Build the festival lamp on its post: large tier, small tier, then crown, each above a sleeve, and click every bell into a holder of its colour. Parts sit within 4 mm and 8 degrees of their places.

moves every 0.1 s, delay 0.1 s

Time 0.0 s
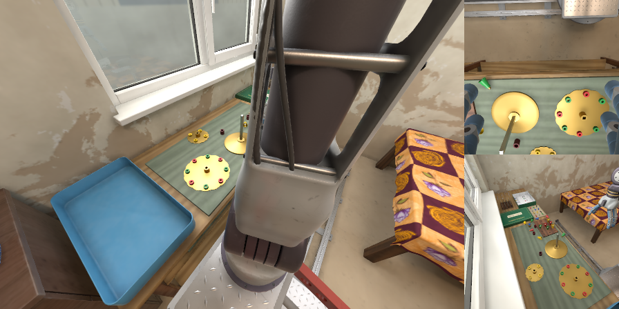C545 R542567369500600500441500419126t518426647i518574647m482574647r482426647e519466286 E447545

hold
B500497500
B500489500
B500478500
B500466500
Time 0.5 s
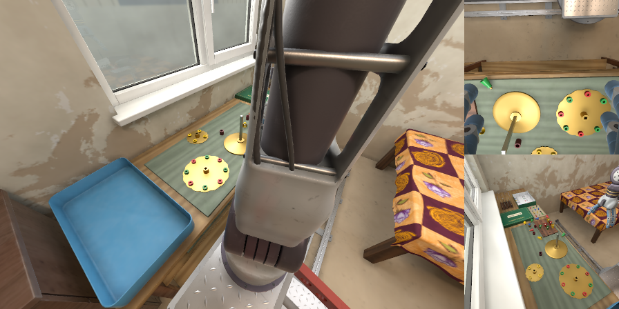C545 R542567369500600500441500419126t518426647i518574647m482574647r482426647e519466286 E447545

B500456500
B500447500
B500440500
B500435500
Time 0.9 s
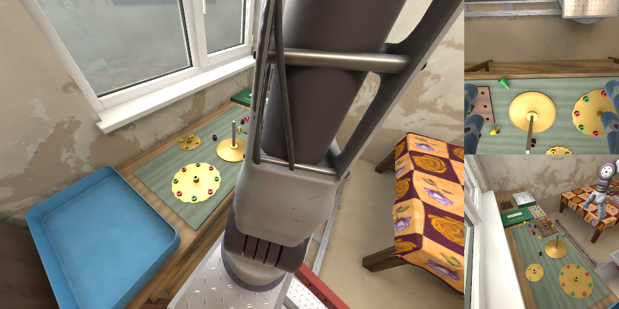C545 R542567369500600500441500419126t518426647i518574647m482574647r482426647e519466286 E447545

B500431500
B500429500
B500429500
B500431500
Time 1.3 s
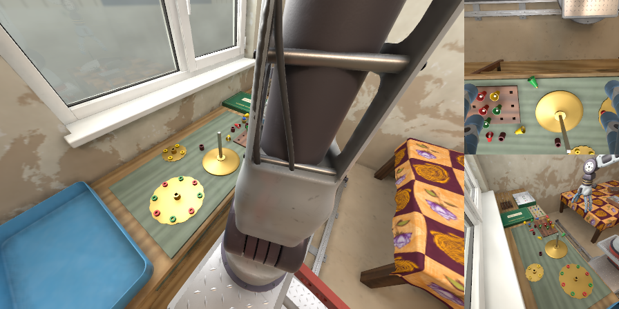C545 R542567369500600500441500419126t518426647i518574647m482574647r482426647e519466286 E447545

B500434500
B500440500
B500448500
B500457500
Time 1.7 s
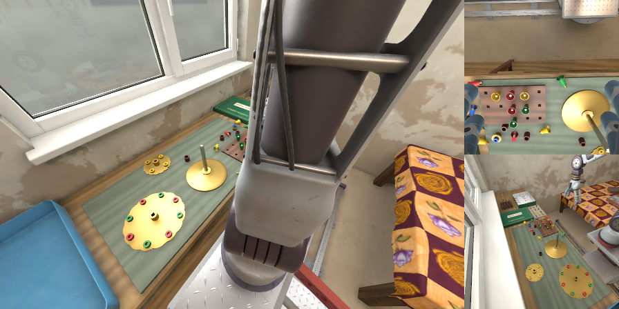C545 R542567369500600500441500419126t518426647i518574647m482574647r482426647e519466286 E447545

B500466500
B500477500
B500489500
hold
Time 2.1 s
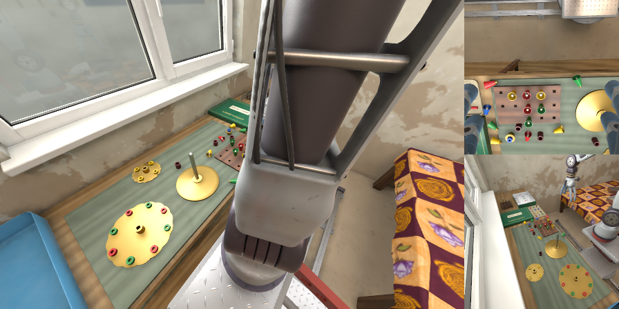C545 R542567369500600500441500419126t518426647i518574647m482574647r482426647e519466286 E447545

hold
hold
hold
R493504500499501499500t500501500
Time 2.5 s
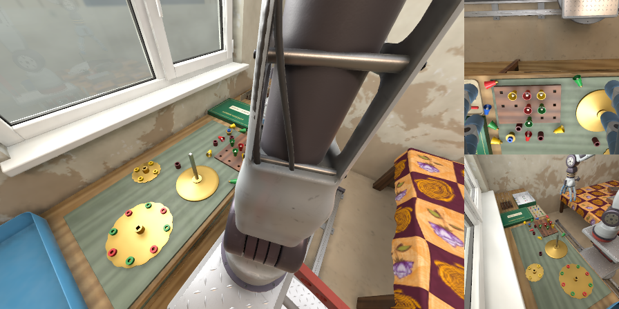C545 R542567369500600500441500419126t518426647i518574647m482574647r482426647e519466286 E447545

R484508501498503498500t500504500i500496500m500496500r500504500
R470515502497506496500t500507500i500493500m500493500r500507500
R459520502495510494500t500510500i500490500m500490500r500510500
R450526503493513493500t500510500i500489500m500489500r500511500
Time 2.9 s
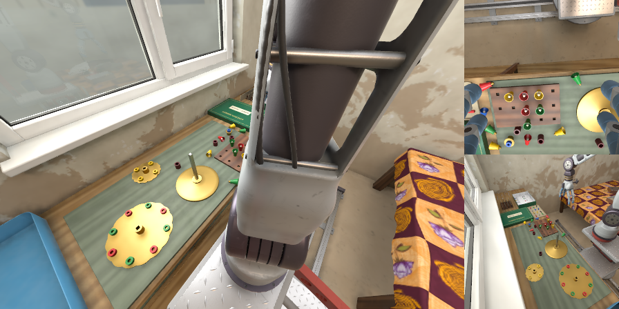C545 R531572370505600496434500425117t518433647i518567647m482567647r482433647e518466289 E447545

R446527504492514493500t500509500i500489500m500489500r500511500
R444528504491516492500t500506500i500489500m500489500r500511500
R445527504490517492500t500505500i500489500m500489500r500511500
R445528505488519492500t500505500i500489500m500489500r500511500
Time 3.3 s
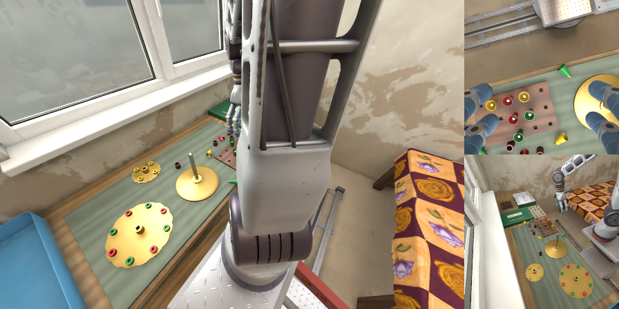C545 R509583370515597481420501440095t518443647i518553647m482553647r482447647e512469305 E447545

R445527505487519493500t500507500i500489500m500489500r500511500
R445528506487519494500t500508500i500489500m500489500r500511500
R446528506486520495500t500508500i500489500m500489500r500511500
R446528506486520496500t500508500i500489500m500489500r500511500
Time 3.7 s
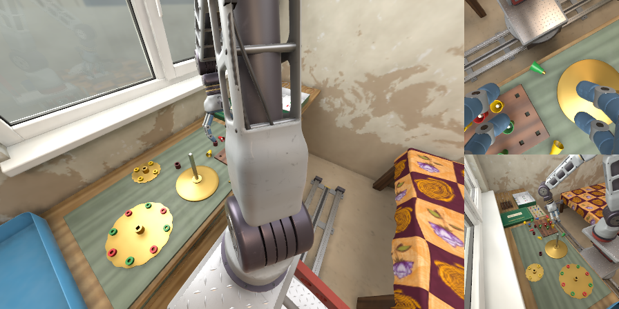C545 R486594372516590459407501464073t518452647i518541647m482541647r482459647e500479327 E447545

R447528506485520497500t500509500i500488500m500488500r500512500
R447528507485519498500t500509500i500494500m500494500r500506500
R447529508485519499500t500509500i500495500m500495500r500505500
R448530507486519500500t500509500i500496500m500496500r500504500
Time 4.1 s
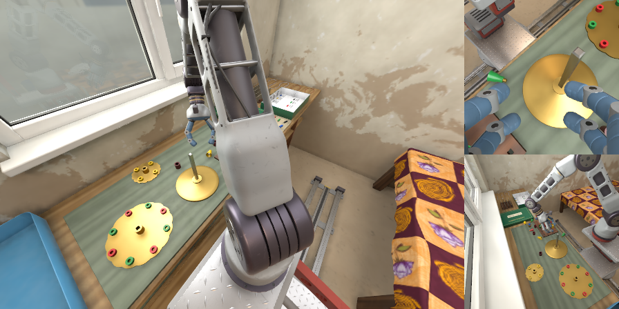C545 R464606373507578438400501490053t518462647i518531647m482531647r482469647e488495346 E447545

R449531507486519501500
R450533507487518502500t500511497i500483495m500483495r500517495
R452534507488517502500t500502500i500499500m500499500r500501500
R457535506490514503500t500503500
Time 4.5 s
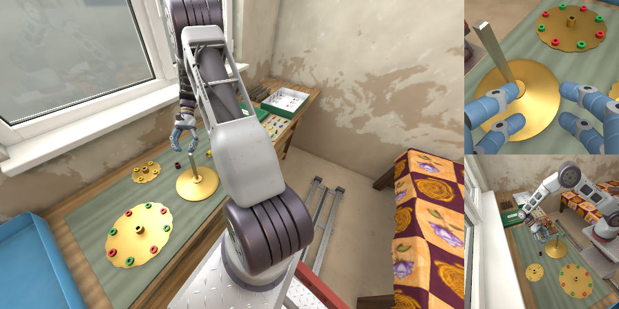C545 R445617375492567426401501512034t518472646i518522645m482522645r482478645e481509356 E447545

R464535506492512503500i500507502m500507502r500493502
R477530504494509503500
R489522503497506502500
R497511502499503501500
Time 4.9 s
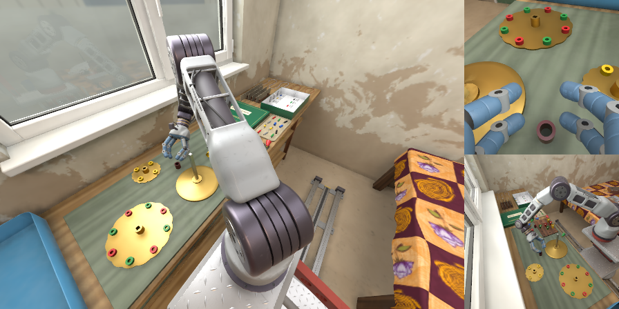C545 R432631376479557421404501526039t518473647i518527647m482527647r482473647e474528365 E447545

R499504501500502501500
hold
hold
R501505500
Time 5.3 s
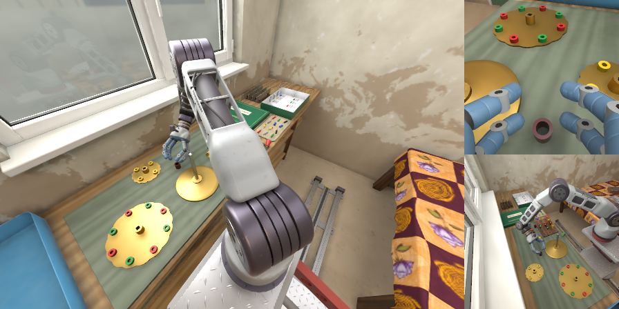C545 R432632376477557421404500528039t518473647i518527647m482527647r482473647e475529365 E447545

R501510500
R500518500
R500522500t500502500i500498500m500498500r500502500
R500521500t500505500i500495500m500495500r500505500
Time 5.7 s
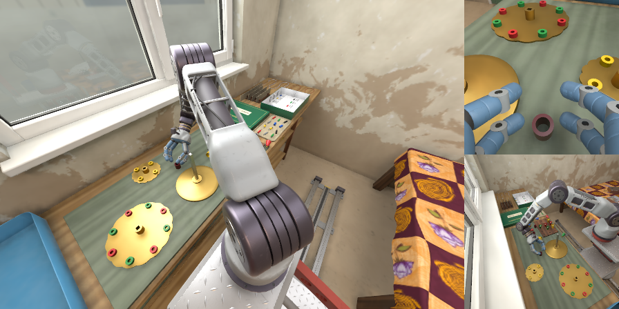C545 R432638376477557421404500528038t518473647i518527647m482527647r482473647e474533367 E447545

R500513500
R500507500t500505500i500495500m500495500r500505500
Rt500505500i500495500m500495500r500505500
R500500500t500505500i500495500m500495500r500505500
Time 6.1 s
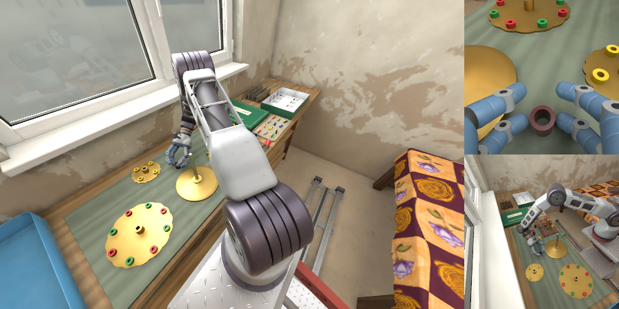C545 R432642376477557421404500528026t518479647i518521647m482521647r482479647e473536368 E447545

Rt500505500i500495500m500495500r500505500
Rt500505500i500494500m500494500r500506500
Rt500505500i500494500m500499500r500501500
Rt500505500i500494500m500500499r500500499
